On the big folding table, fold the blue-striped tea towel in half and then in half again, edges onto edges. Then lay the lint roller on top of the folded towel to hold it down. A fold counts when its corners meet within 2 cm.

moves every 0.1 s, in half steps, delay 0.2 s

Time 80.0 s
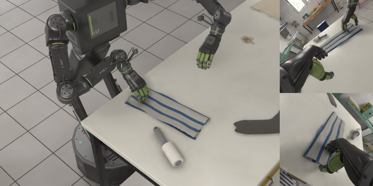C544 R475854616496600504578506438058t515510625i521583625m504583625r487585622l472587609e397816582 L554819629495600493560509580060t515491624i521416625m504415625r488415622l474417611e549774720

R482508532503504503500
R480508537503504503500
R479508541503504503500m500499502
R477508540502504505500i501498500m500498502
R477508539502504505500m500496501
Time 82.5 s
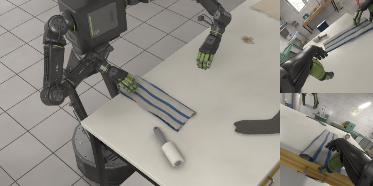C544 R464855633551586498566459437076t515502625i521592626m504594625r487594622l472594607e378824588 L554819629494600493560509580060t515491624i521416625m504415625r488415622l474417611e549774720

Rt500496500i500502500m500501500l501499501
Rt500497500m500501500
Rm500501500l500500501
R498498499l500501500
hold
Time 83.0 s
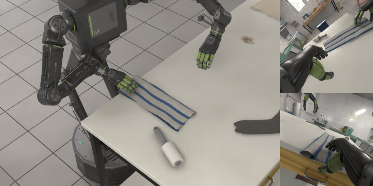C544 R463856634558581495563452439076t515501625i521593625m504593625r487594622l473594608e374825589 L554819629494600493560509580060t515491624i521416625m504415625r488415622l474417611e549774720

R501498498501500498500t500503500i500495500m500495500r500496500l500496502
R507500494499502497500l500497501
R510502489t500503500i500495500m500495500r500496500l500496501
R510502489498502499500t500503500r500496500
R507498494t500503500i500495500m500495500r500496500l499498500
R500496500t500503500m500495500r500496500l499499499
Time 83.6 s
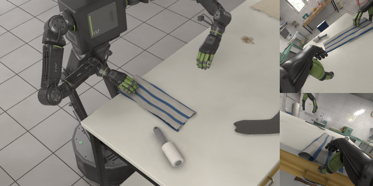C544 R465857632559581494562451439068t515504625i521587625m504587625r487590622l473587610e375825589 L554819629495600493560509580060t515491624i521416625m504415625r488415622l474417611e549774720

R494494504501500498500t500503500i500495500m500495500r500496500l499501499
R492494504t500503500i500495500m500495500r500495500l499503498
R492494504t500504500i500495500m500495500r500495500l499503498
R494494504t500504500i500495500m500495500r500495500l499507498
R494494504t500504500i500495500m500495500r500495500l499508498
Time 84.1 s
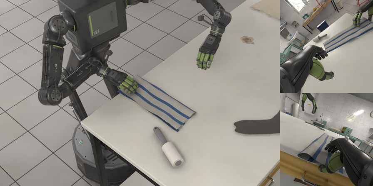C544 R466856632559580494561450439056t515508625i521580625m504580625r487582622l473583611e375825589 L554819629495600493560509580060t515491624i521416625m504415625r488415622l474417611e549774720

R494494504t500504500i500495500m500495500r500495500
R494494504t500504500i500495500m500495500r500494500
R494492504t500505500i500495500m500495500r500494500
R494492504t500505500i500495500m500495500r500494499
R494494504t500505500i500495500m500495500r500494500
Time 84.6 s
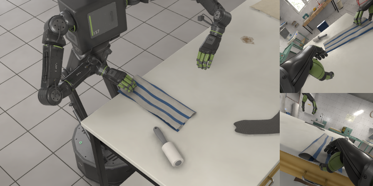C544 R465855633559580494561450439042t515515625i521572626m504572625r487574622l472590609e375825589 L554819629495600493560509580060t515491624i521416625m504415625r488415622l474417611e549774720

R494494504t500505500i500494500m500495500r500494500
R494494504t500505500i500494500m500495500r500495500
R494494504t500505500i500494500m500495500r500494500
R494494504t500505500i500494500m500495500r500494500
R494496504t500506500i500494500m500495500r500495500e505498498
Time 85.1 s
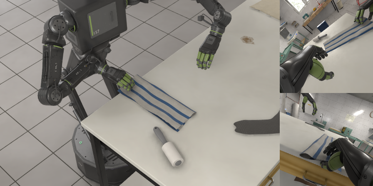C544 R464853634559580494561450439026t515522625i521563626m504564625r487565622l472590609e375826590 L554819629495600493560509580060t515491624i521416625m504415625r488415622l474417611e549774720

R494498504t500506500i500494500m500495500r500494500
R494500504t500506500i500494500m500495500r500494500
R492502504t500505500i500494500m500495500r500494500
R492502504t500506500i500493499m500495500r500494500
R494504504t500506500i500493499m500494500r500493499
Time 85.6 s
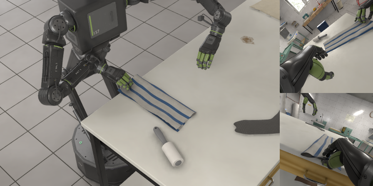C544 R463853635559580494561450439009t515531625i521554626m504556626r488556622l472590609e375826590 L554819629495600493560509580060t515491624i521416625m504415625r488415622l474417611e549774720

R494504504t500506499m500494499r500497499
R494506504t500507499m500493499
R494506504t500510497i499495498m500496498r501495498
Rt502524491i498488495m501492496r501494498l501499500
R498502499t504537483i497481491m501488493r501493497
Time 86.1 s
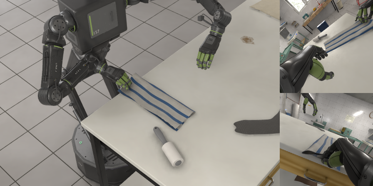C544 R462853636560580493561449439002t515533626i521549625m504552627r487555623l472591609e375826590 L554819629495600493560509580060t515491624i521416625m504415625r488415622l474417611e549774720

R504494495t505541480i498479490m501487493r501492496l501498501
R511484487503500503500t505540480r501493497l500497501
R518476479505500504500
R522470476505500504500l500499500
R523466477507500505500e525476477
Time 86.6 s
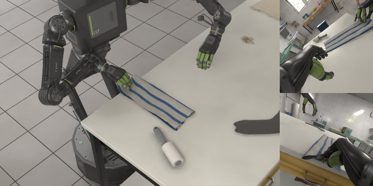C544 R464851634558581495562451438000t515535625i521549625m502550626r488548620l472587610e375826589 L554819629495600493560509580060t515491624i521416625m504415625r488415622l474417611e549774720

R520468480507500505500e525474477
R514472484505500504500l500499500
R508480490503500503500t505539480
hold
hold
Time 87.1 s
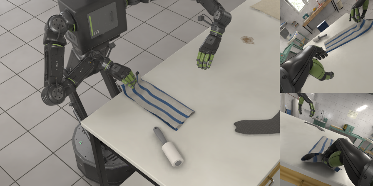C544 R470844628555584499564457436000t515535625i521549625m502550626r488547620l472586610e380820584 L554819629494600493560509580060t515491624i521416625m504415625r488415622l474417611e549774720

hold
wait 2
R498498499
R502492494501500503500
R509480486505500504500
R520464475510500508500
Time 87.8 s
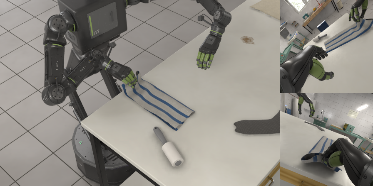C544 R470843628554584499564458436000t515535625i521549625m502550626r488547620l472586610e381819584 L554819629495600493560509580060t515491624i521416625m504415625r488415622l474417611e549774720

R530448464514500514500
R539440457519500518500e537432464
R545438453522500521500
R548444451523500523500
R551452448523498523500
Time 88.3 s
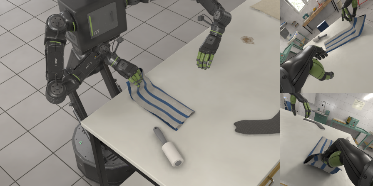C544 R478832619543590510568474432000t515535625i521549625m502550626r488547620l472586610e387809577 L554819629495600493560509580060t515491624i521416625m504415625r488415622l474417611e549774720

R553466443524498522500
R554480439523498519500
R557494438521498518500e536468496
R559506439519498518500
R557516438517498517500
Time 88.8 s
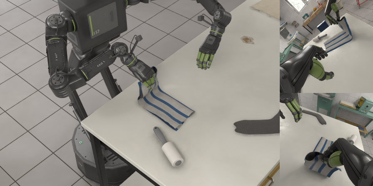C544 R493824604523593529572504430000t515535625i521549625m502550626r488547620l472586610e395794572 L554819629495600493560509580060t515491624i521416625m504415625r488415622l474417611e549774721

R554526439516496514500
R554534441514496514500
R553540443512498513500
R549540448510498512500
R543540452510498512500
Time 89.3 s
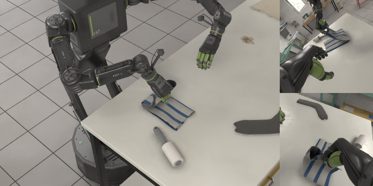C544 R509830588507589544571527435000t515535625i521549625m502550626r488547620l472586610e409791575 L554819629495600493560509580060t515491624i521416625m504415625r488415622l474417611e549774721

R537538458507500509500
R530540466504500506500
R520538473501500503500
R514534480501500503500
R507522486
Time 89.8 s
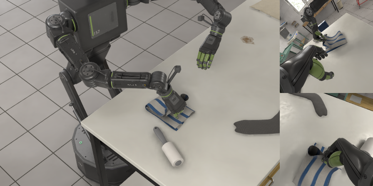C544 R520841577498586552570538439000t515535625i521550625m502550626r488547620l472586610e426792584 L554819629495600493560509580060t515491624i521416625m504415625r488415622l474417611e549774721

R502508494500500500500
hold
hold
hold
hold
hold
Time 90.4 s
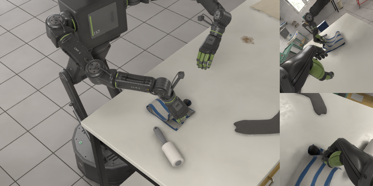C544 R522845575497585552569539440000t515535625i521550625m502550626r488547620l472586610e432792588 L554819629495600493560509580060t515491624i521416625m504415625r488415622l474417611e549774721

R495498502
hold
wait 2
R495496496493496502500
R496496492487492501500
R497496490482490504500
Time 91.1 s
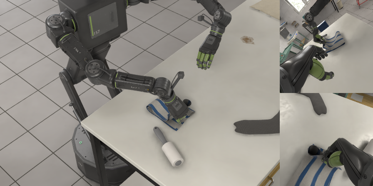C544 R522845575497586552569539440000t515535625i521550625m502550626r488547620l472586610e432792588 L554819629495600493560509580060t515491624i521416625m504415625r488415622l474417611e549774721

R497496490479488505500
R497496490482488504500
R496496494486490503500
hold
R496496500497498501500
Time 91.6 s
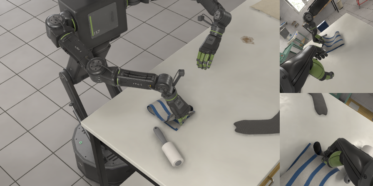C544 R522845571489593536574532441000t515536625i521550625m502550626r488547620l472586610e434790589 L554819629494600493560509580060t515491624i521416625m504415625r488415622l474417611e549774721

hold
hold
R488486510499500497500 Lt500494500i500506500m500506500r500506500l499498498
R479470522498502493500e459496468 Lt500488500i500512500m500512500r500512500l499504498
R469452533497504490500 Lt500488500i500512500m500512500r500512500l499506499
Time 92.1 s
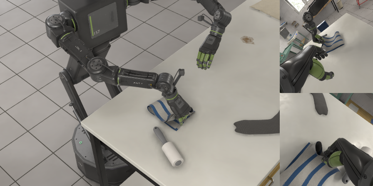C544 R521845571488593534575531442000t515536625i521550625m502550626r488547620l472586610e434789589 L554819629494600493560509580060t515490624i521416625m504416625r488415622l474417611e549774721

R460438545496504488500 Lt500489500i500512500m500512500r500512500l499509499
R453434553496504488500 Lt500490500i500512500m500512500r500512500l500512500
R452434555496504488500 Lt500490500i500505500m500505500r500506500l500512500
R453438557495504485500 Lt500497500i500505500m500505500r500505500l500505500
R451444559495504485500 Lt500496500l500504500
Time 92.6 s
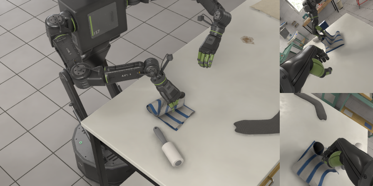C544 R512831581499595530575521438000t515535625i521550625m502550626r488547620l472586610e418787578 L554819629495600493560509580023t515473625i521435626m504435626r488434622l472429609e549774721

R448448562495502485500e456486482 Lt500496498i500504499m500503499
R445452563493502485500 Lt500498500i500501500m500501500
R443460562493504485500
R443470562493504485500
R446488561493502485500
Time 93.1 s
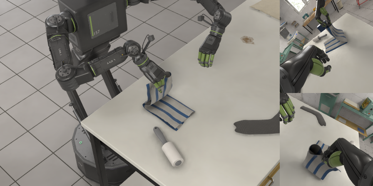C544 R499818597514596523575505434000t515535625i521550625m502550626r488547620l472586610e405784572 L554819629494600493560509580014t515468624i521439625m504438625r488437622l472435609e549774721

R450506554493502489500 L496500500
R465526538498502495500 L484506496497500501500
R486540516 L472512494497502503500
R516540487508498507500e501510503 L465518491493504506500
R540532461513498516500 L459522489491504507500
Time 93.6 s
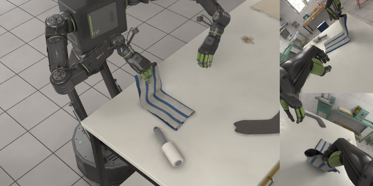C544 R488819610525595518573494432000t515535625i521550625m502550626r488547620l472586610e398788571 L552820629494599491560511580015t515468625i521438626m504438626r488437622l472435609e549775721

R553522447515498518500 L457524489492504505500
R556518446515498518500 L457522489493504506500
R552520447513498516500 L455522490493504508500
R546526451512498515500 L457522490491504507500
R545532453512498513500 L457522490492504505500
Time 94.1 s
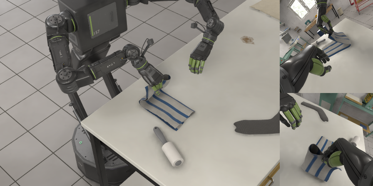C544 R500827599510595530574513434000t515535625i521550625m502550626r488547620l472586610e404789573 L542827625487598485562519576015t515468625i521438626m504438626r488437622l472435609e549779722

R542534456510498512500 L457522489492504505500
R539536459509498512500 L457522489491506507500
R535536462507498511500 L457522490491506507500
R530534466504498508500 L457524490492504505500
R523532472500498504500 L457522489493504506500e497516490
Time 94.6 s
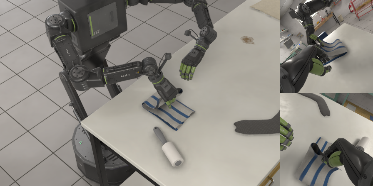C544 R512837587497592540572530438000t515536625i521550625m502550626r488547620l472586610e417790578 L531833622480596478564530571015t515468625i521438626m504438626r488437622l472435609e548784721

R519528477501498503500 L461520490493504506500e498514489
R516522480501498503500 L467516492494502504500
R509512488499500502500 L480510497497500503500
hold
hold
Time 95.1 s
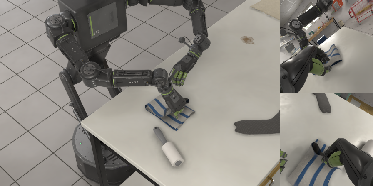C544 R518845581491590542572535440000t515536625i521550625m502550626r488547620l472586610e427792584 L521839619474593473564537568015t515468625i521438626m504438626r488437622l472435609e547789720

hold
hold
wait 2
R498498499
hold
hold
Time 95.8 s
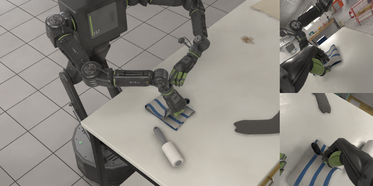C544 R519845580491591541572534440000t515536625i521550625m502550626r488547620l472586610e428792584 L521840619474593473564537568015t515468625i521438626m504438626r488437622l472435609e547789720

R497496501
hold
L491498497
L480500491
L466504483
L455506477
L451508476
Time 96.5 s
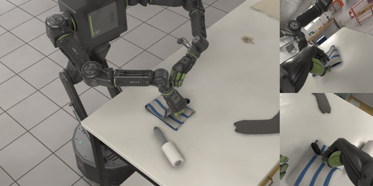C544 R519845580491591541572534440000t515536625i521550625m502550626r488547620l472586610e428791585 L518840618474593473564537568015t515468625i521438626m504438626r488437622l472435609e547790719

L451512476
L459516479
L471522487e496510477
L483524494e495512483
L491528497e495516490
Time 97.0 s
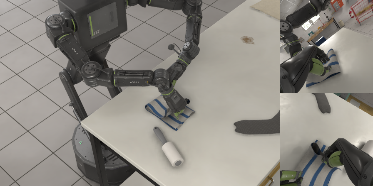C544 R519845580491591541572534440000t515536625i521550625m502550626r488547620l472586610e428791585 L507844612474593473564537568015t515468625i521438626m504438626r488437622l472435609e547792712

L494528498e495518492
L496526500e494518493
L496516500e496512494
L496508500
L496506500500502500500
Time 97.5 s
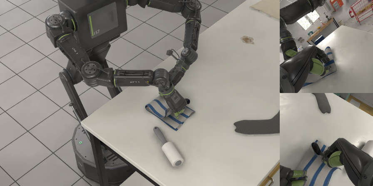C544 R519845580491591541572534440000t515536625i521550625m502550626r488547620l472586610e428791585 L506851611474593473563537568014t515467624i521438626m504438626r488437622l472435609e545796710

hold
Lt500503501
Lt500504501
R501498498498498499500 Lt500505501
R505498493496496500500
R508500490493496502500 Lt500506501
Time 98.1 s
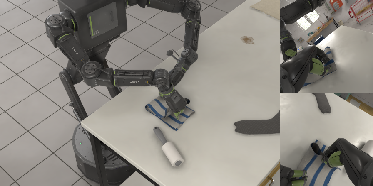C544 R519845580491591541572534439000t515536625i521550625m502550626r488547620l472586610e428791585 L506852611474593473564538567012t515466624i521438626m504438626r488437622l472435609e545796709

R510500489493496502500
R510500489494494500500
R510498489494494500500 Lt500506502
R506498489496496500500
Lt501507502
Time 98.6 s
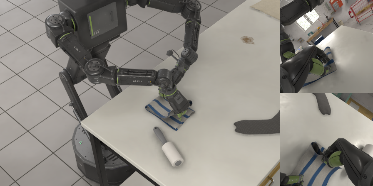C544 R522845578489593536574532441000t515536625i521550625m502550626r488547620l472586610e432790588 L506852611474593473564538567013t515467624i521438626m504438626r488437622l472435609e545796709

R498498499498500499500
hold
Lt500508502
hold
R501498498496498499500 Lt500508501
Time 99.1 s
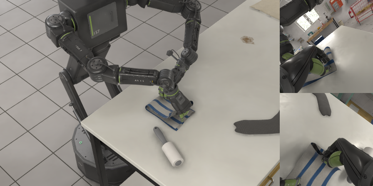C544 R523845576488593533575531441000t515536625i521550625m502550626r488547620l472586610e434789589 L506851611474593473564538567014t515467624i521438626m504438626r488437622l472435609e545796709

R508498496488494498500
R512498496482490498500
R512498496480490497500 Lt501508501
R510498497486492497500
hold
R499498497498500499500
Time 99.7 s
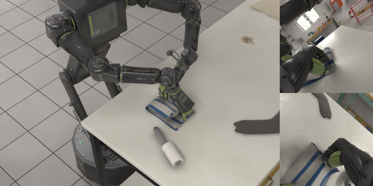C544 R525846575488597522579523443000t515536625i521550625m502550626r488547620l472586610e436789590 L506851610474593473564538567015t515468624i521438626m504438626r488437622l472435609e545796709

Lt501507502
R496498499
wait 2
R491498495504500501500 Lt502507502
R484498490508500503500
R481500487509502505500 Lt502508502
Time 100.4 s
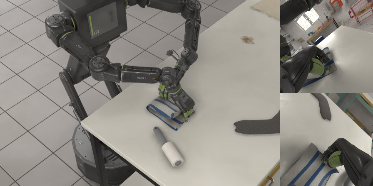C544 R526846574488597519580521444000t516536625i521550625m502550626r488547620l472586610e436789591 L506851610474593473564538567015t514468624i521438626m504438626r488437622l472435609e545796709

R481500487509502505500
R485498488509500503500
R485498488508500503500
R489498494506502502500
hold
